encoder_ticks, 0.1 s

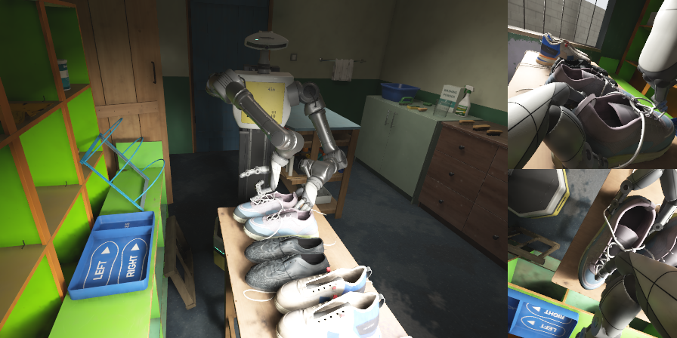R joints 104 14 -121 51 -69 83 140, 656 -81 344, 2 -91 -40, 6 41 -91, 62, tips 10 0 134, 16 109 134, 7 47 80, -11 43 71. L joints 20 27 -30 108 34 -48 65, 647 76 237, 7 -77 -63, -100 -7 -2, 66, tips 12 -7 134, 28 -89 135, 9 -90 135, -10 -93 131. Torso joints 683. Base. Camera 1611 -124 869, -90 6 -43, 4 100 5
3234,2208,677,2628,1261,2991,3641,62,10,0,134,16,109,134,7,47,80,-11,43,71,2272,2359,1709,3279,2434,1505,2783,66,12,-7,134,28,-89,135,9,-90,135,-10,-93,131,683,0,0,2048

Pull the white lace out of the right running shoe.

3231,2205,678,2619,1260,2994,3636,45,10,1,134,16,86,137,7,48,80,-11,43,71,2266,2366,1704,3260,2448,1515,2767,51,17,-57,122,23,-59,129,6,-71,131,-11,-86,131,682,0,0,2048
